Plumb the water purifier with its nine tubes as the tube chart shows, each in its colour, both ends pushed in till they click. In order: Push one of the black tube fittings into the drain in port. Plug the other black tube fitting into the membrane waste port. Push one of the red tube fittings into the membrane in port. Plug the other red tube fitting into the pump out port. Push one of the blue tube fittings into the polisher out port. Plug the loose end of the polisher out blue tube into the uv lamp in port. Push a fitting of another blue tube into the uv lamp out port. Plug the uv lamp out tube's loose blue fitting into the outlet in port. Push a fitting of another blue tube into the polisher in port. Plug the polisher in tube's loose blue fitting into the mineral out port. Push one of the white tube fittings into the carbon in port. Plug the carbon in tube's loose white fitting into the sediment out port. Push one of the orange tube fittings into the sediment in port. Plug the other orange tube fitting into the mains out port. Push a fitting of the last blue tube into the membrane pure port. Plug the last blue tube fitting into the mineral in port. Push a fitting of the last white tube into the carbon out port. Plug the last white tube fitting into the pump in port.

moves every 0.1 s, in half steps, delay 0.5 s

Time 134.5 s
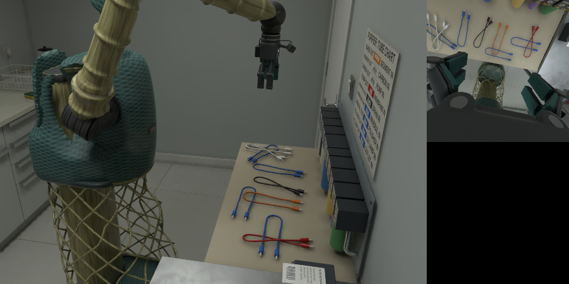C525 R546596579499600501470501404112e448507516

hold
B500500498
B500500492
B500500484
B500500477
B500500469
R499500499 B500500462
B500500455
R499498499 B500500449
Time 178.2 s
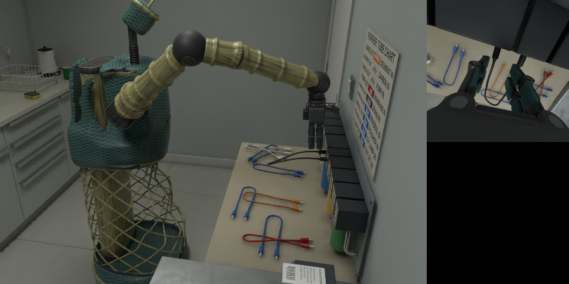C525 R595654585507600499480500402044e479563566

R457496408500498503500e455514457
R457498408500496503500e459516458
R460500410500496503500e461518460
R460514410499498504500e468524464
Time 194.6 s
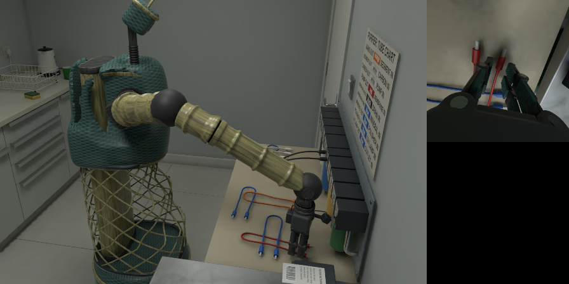C525 R567712499497600501459500409028e464601528

hold
hold
R500498500
hold
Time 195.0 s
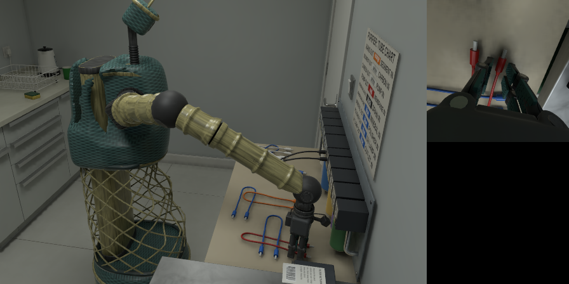C525 R567714499497600501459500409028e465602528

hold
hold
hold
R496474504
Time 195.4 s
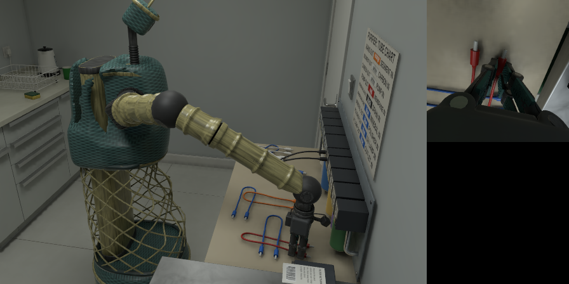C525 R567714499497600501459500409013e465602528

R490450507
R479438512e466468494
R469442519e455466491
R462450524e452466491
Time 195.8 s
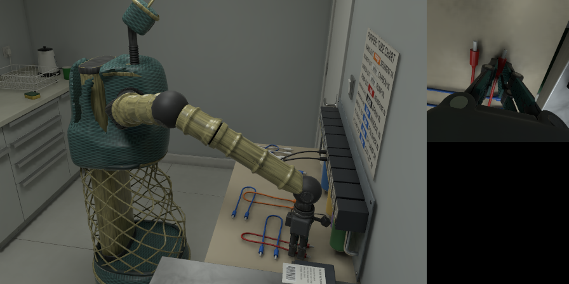C525 R567714499497600501459500409013e465602528

R457454525e452468491
R452460528e446470491
R447464532e442472489
R443472533e439476489
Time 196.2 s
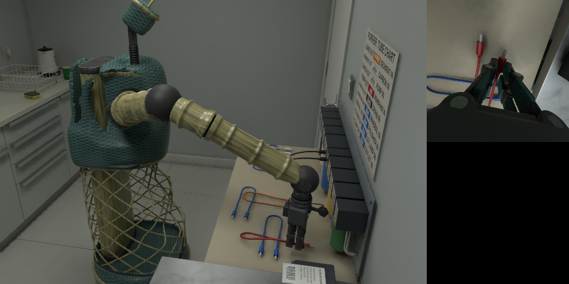C525 R562702501497600501459500409013e457595527

R440478536e439480489
R440480536e441484491
R440480536e439484492
R440478536e439486492
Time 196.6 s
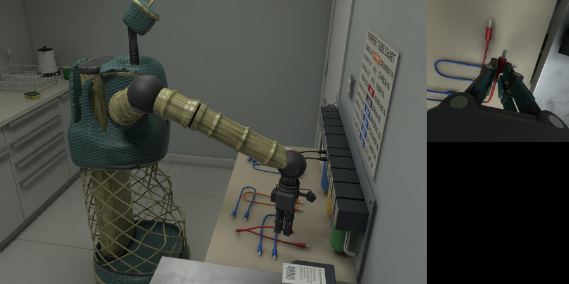C525 R554695506497600501459500409013e448589526

R442474535e442486495
R449462530e446484499
R460446525e450482504
R480426517e467476510
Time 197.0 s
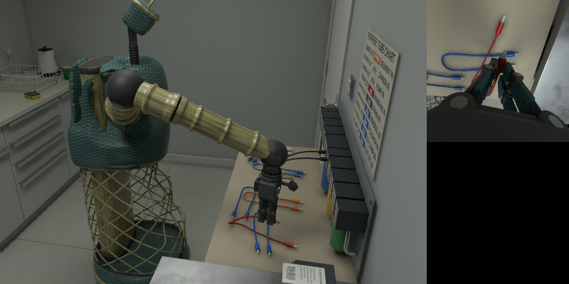C525 R539689515497600501459500409013e430584523

R494414508e483472514
R506408503e491468517
R510410502e496470518
R510410502e500470520
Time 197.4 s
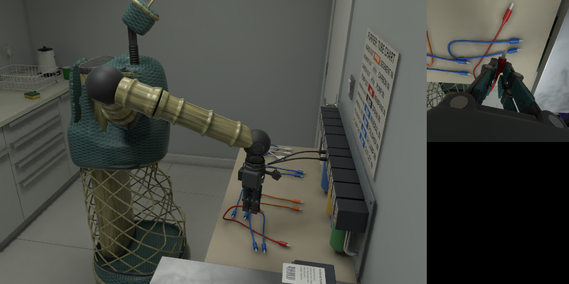C525 R528681521497600501459500409013e417580522

R511410500e500470520
R510410502e503470520
R510410502e503472520
R510410502e504472521
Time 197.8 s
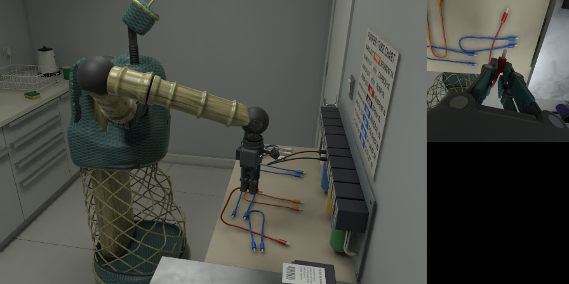C525 R528664522497600501459500409013e413575525

R508412500e507470521
R510410502e510470524
R508412503e511472523
R507426502e511476520
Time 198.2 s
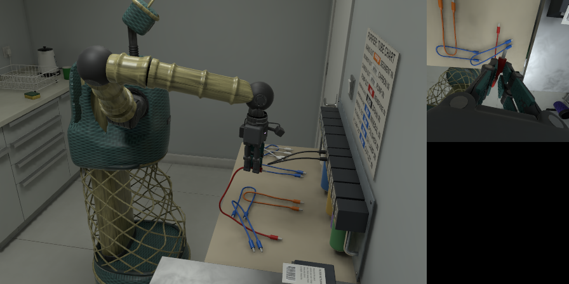C525 R530644522497600501459500409013e413569529

R507442502e510480516
R504468501e507490510
hold
hold
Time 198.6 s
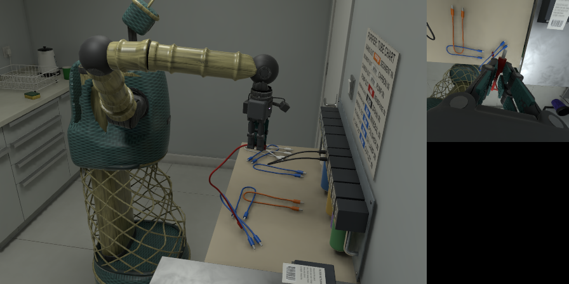C525 R532625522497600501459500409013e414562534

hold
hold
hold
hold
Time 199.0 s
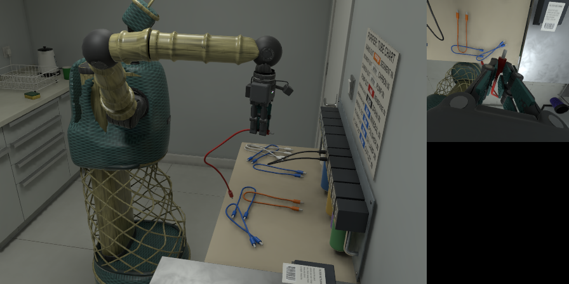C525 R533614522497600501459500409013e416558537

hold
hold
hold
hold
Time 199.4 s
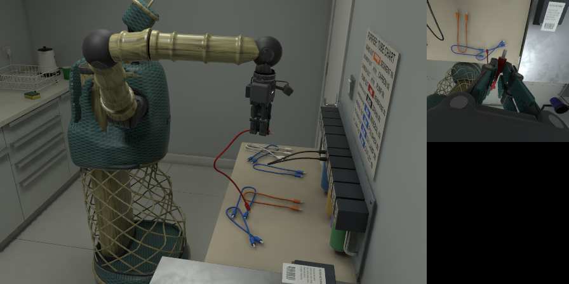C525 R533615522497600501459500409013e415558537

hold
hold
hold
hold
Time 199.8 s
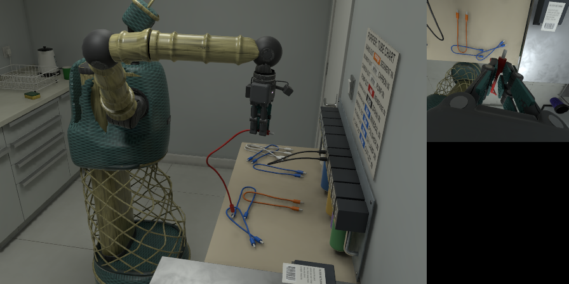C525 R533615522497600501459500409013e415558537

hold
hold
hold
hold
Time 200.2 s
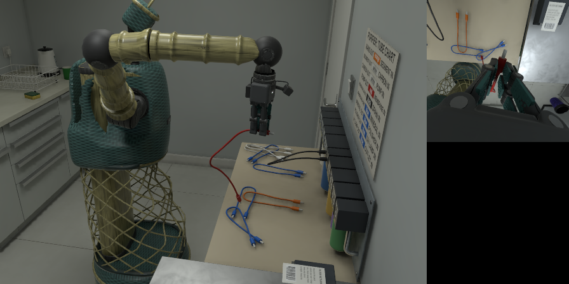C525 R533615522497600501459500409013e415558537

hold
hold
hold
hold
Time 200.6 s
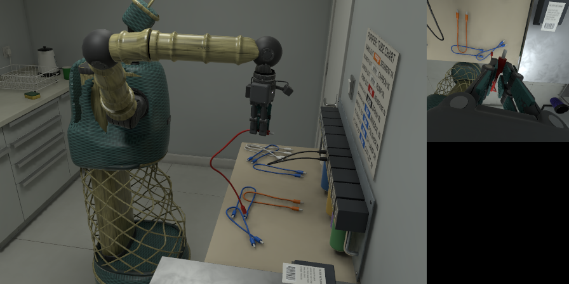C525 R533615522497600501459500409013e415558537

hold
hold
hold
hold
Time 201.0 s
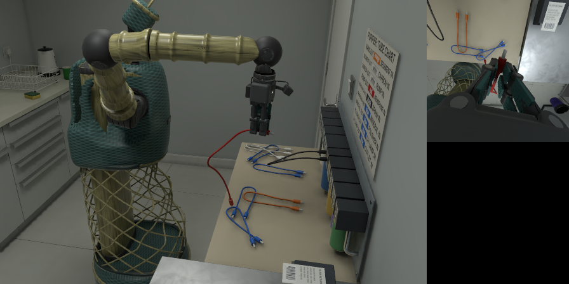C525 R533615522497600501459500409013e415558537

hold
hold
hold
hold
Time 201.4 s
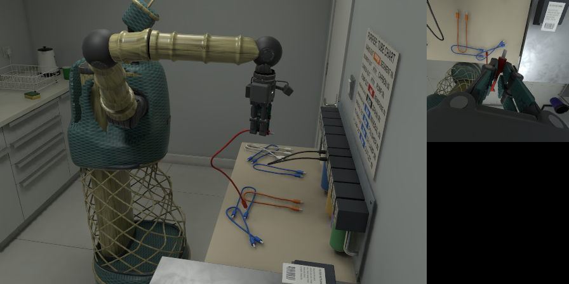C525 R533615522497600501459500409013e415558537

hold
hold
hold
hold
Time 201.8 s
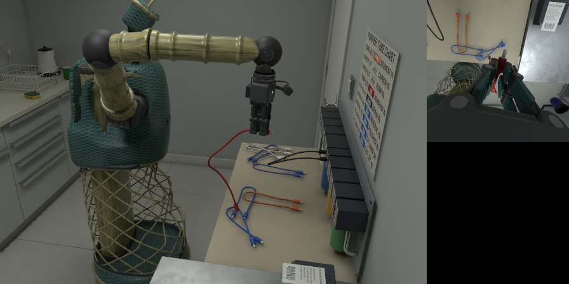C525 R533615522497600501459500409013e415558537

hold
hold
hold
hold
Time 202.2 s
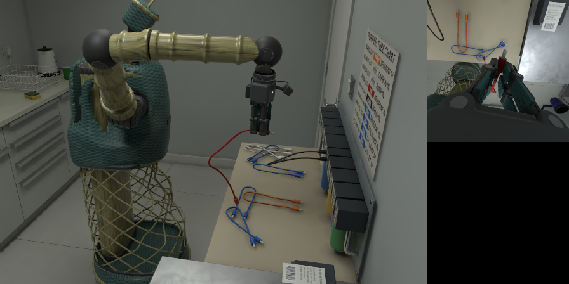C525 R533615522497600501459500409013e415558537

hold
hold
hold
hold
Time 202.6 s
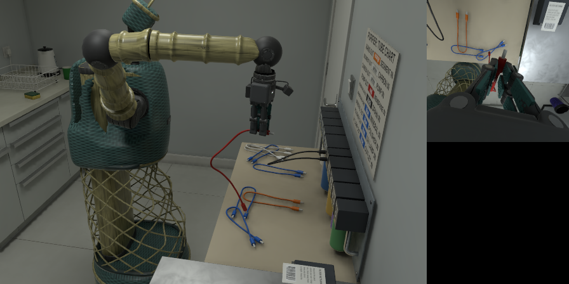C525 R533615522497600501459500409013e415558537

hold
hold
hold
hold
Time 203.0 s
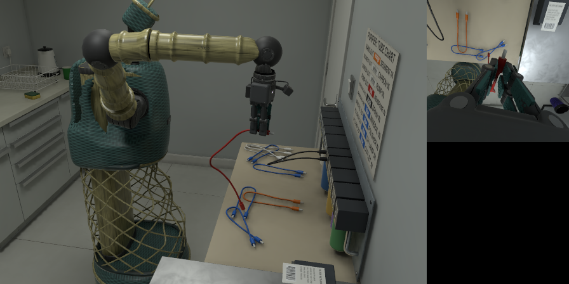C525 R533615522497600501459500409013e415558537

hold
hold
hold
hold
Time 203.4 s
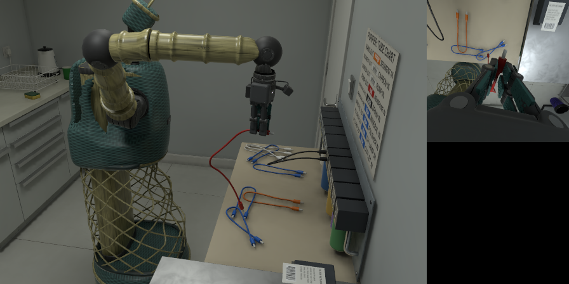C525 R533615522497600501459500409013e415558537

hold
hold
hold
hold
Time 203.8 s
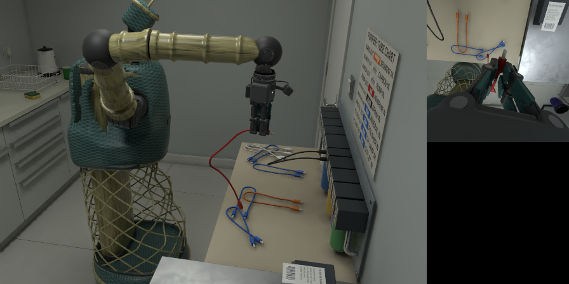C525 R533615522497600501459500409013e415558537

hold
hold
R505500528
R511502560500498500500
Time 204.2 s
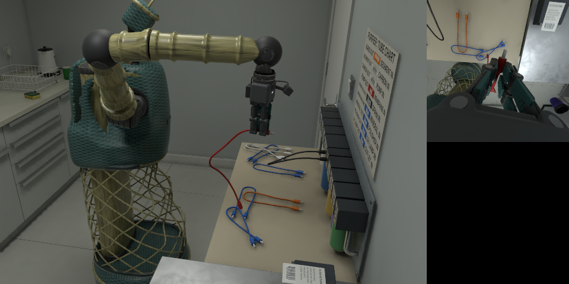C525 R533615522497600501459500409013e415558537

R517502586500496500500e511482517
R520500601499494499500e514480520
R521502605500494497500e518478524
R523504604501494499500e521476527
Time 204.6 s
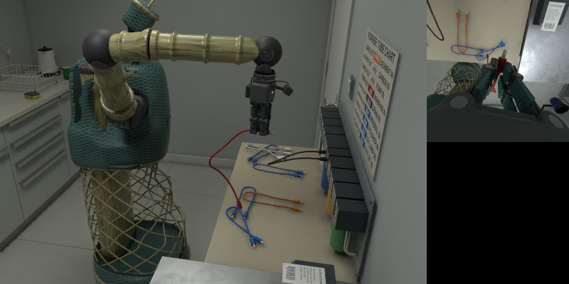C525 R534615524497600501459500409013e416558538

R526504601501494499500e528476529
R530502602501496499500e534476532
R531502604501496499500e538476536
R534502601501494499500e541476539
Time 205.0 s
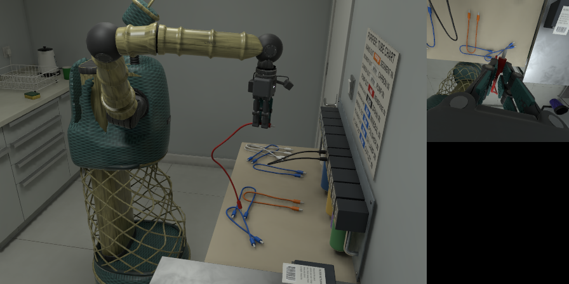C525 R538616545497600500463499407013e419553543

R538502599501494499500e548478540
R544500597500494497500e550480543
R546498595500494497500e552482544
R546498595e555484547
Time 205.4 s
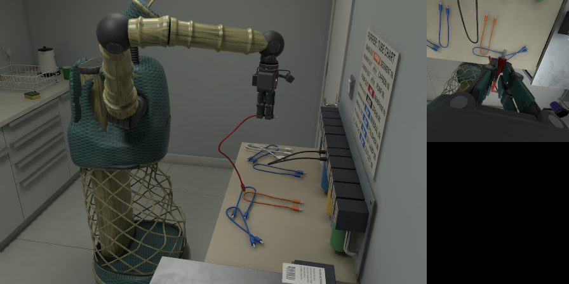C525 R543617564498600500466499406013e424548548

R547498597501496499500
R548498595501494499500
R550498594501494496500e556490552
R548500595500494497500e556494552
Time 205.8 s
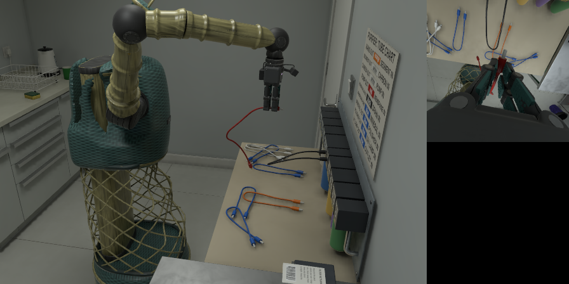C525 R553617588499600499471499404013e437542560

R547498594500494497500e557496556
R547498591501494499500e553498554
R539500574501496499500e543500544
R526500553e529500533
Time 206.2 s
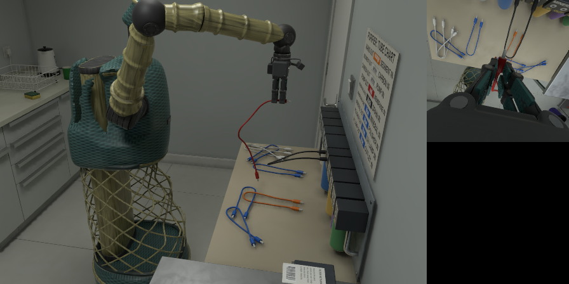C525 R562617606500600499474499403013e447539570

R512498527501498499500
R503498509
hold
hold
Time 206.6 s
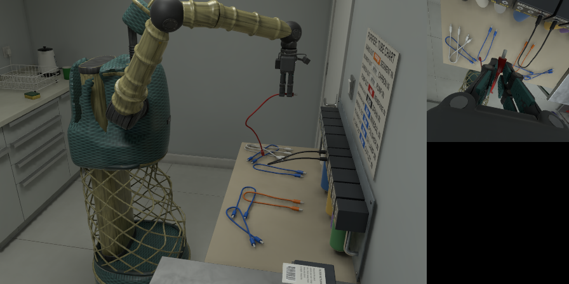C525 R572617627501600499478499402013e460538582

hold
hold
hold
hold
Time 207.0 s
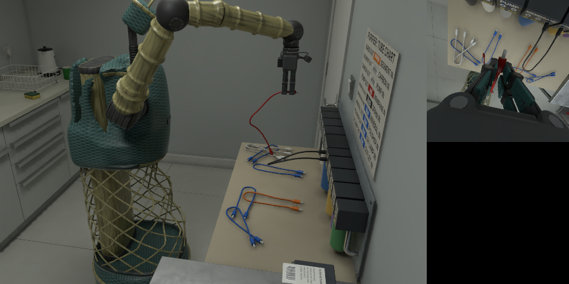C525 R575617632501600500479500402013e464538587

hold
hold
hold
hold
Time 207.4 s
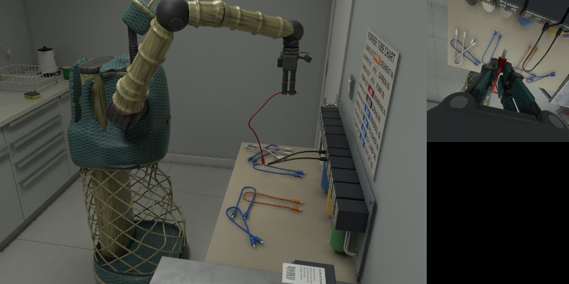C525 R575617632501600500479500402013e464538587

hold
hold
hold
hold
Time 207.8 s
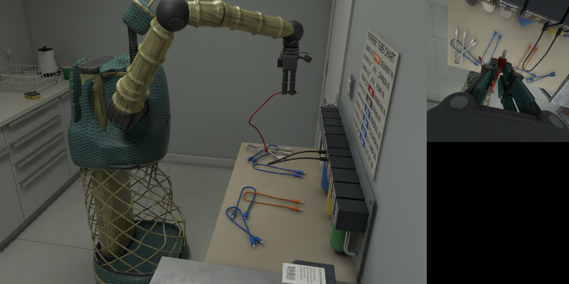C525 R575617632501600500479500402013e464538587

hold
hold
hold
hold
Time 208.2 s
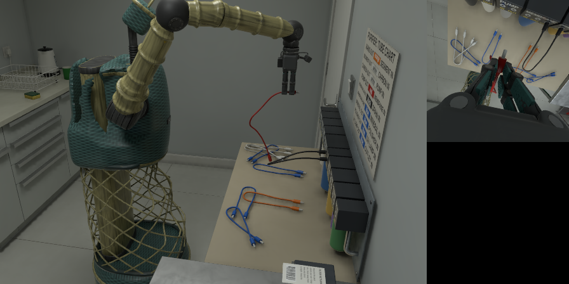C525 R575617632501600500479500402013e464538587

hold
hold
hold
hold
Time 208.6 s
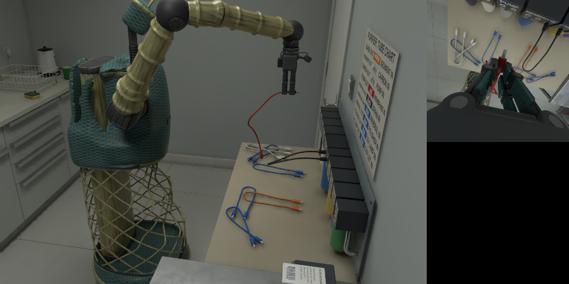C525 R575617632501600500479500402013e464538587

hold
hold
hold
hold
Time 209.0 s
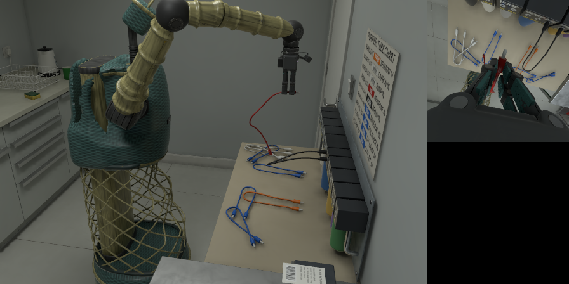C525 R575617632501600500479500402013e464538587

hold
hold
hold
hold
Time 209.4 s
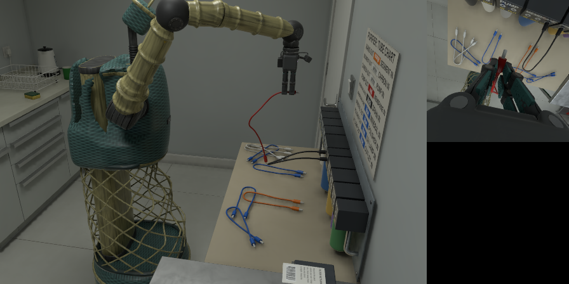C525 R575617632501600500479500402013e464538587

hold
hold
hold
hold
